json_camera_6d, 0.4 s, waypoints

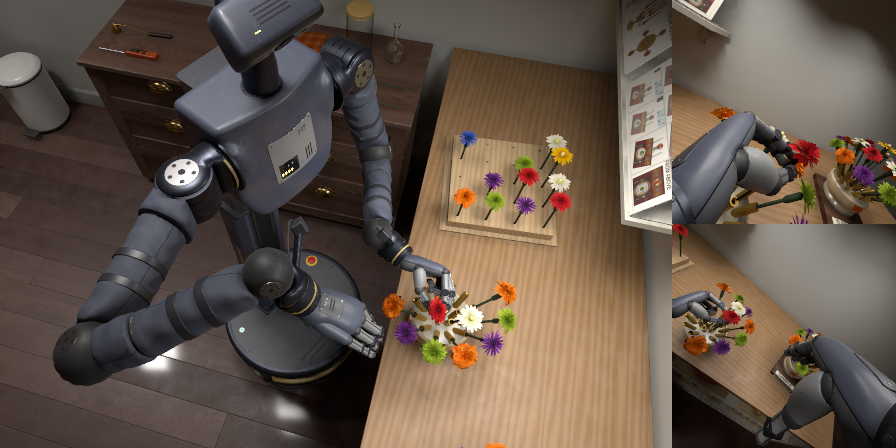R 11 180 876, 1 54 84, 98 16 -11, 96, tips 15 -12 123, 21 106 124, 4 106 125, -13 107 122, -28 104 102. L 225 187 1105, 15 96 -25, -98 18 12, 3, tips 15 -34 124, 24 -52 125, 7 -52 125, -10 -43 56, -22 -42 51. Base. Camera 2076, -1 -54 -84
{"right": {"position": [0.011, 0.180, 0.876], "rotation": [0.199, -0.826, 0.528, 0.980, 0.163, -0.114], "gripper": 0.096, "thumb": [0.015, -0.012, 0.123], "index": [0.021, 0.106, 0.124], "middle": [0.004, 0.106, 0.125], "ring": [-0.013, 0.107, 0.122], "little": [-0.028, 0.104, 0.102]}, "left": {"position": [0.225, 0.187, 1.105], "rotation": [-0.162, -0.221, -0.962, -0.976, 0.182, 0.123], "gripper": 0.003, "thumb": [0.015, -0.034, 0.124], "index": [0.024, -0.052, 0.125], "middle": [0.007, -0.052, 0.125], "ring": [-0.010, -0.043, 0.056], "little": [-0.022, -0.042, 0.051]}, "base": [0.000, 0.000, 0.000]}

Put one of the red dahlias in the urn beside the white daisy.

{"right": {"position": [0.011, 0.180, 0.876], "rotation": [0.201, -0.825, 0.528, 0.980, 0.166, -0.112], "gripper": 0.096, "thumb": [0.015, -0.012, 0.123], "index": [0.021, 0.106, 0.124], "middle": [0.004, 0.106, 0.125], "ring": [-0.013, 0.107, 0.122], "little": [-0.028, 0.104, 0.102]}, "left": {"position": [0.228, 0.191, 1.114], "rotation": [-0.163, -0.221, -0.962, -0.975, 0.183, 0.123], "gripper": 0.000, "thumb": [0.016, -0.043, 0.121], "index": [0.022, -0.047, 0.123], "middle": [0.006, -0.047, 0.123], "ring": [-0.011, -0.043, 0.056], "little": [-0.021, -0.041, 0.053]}, "base": [0.000, 0.000, 0.000]}
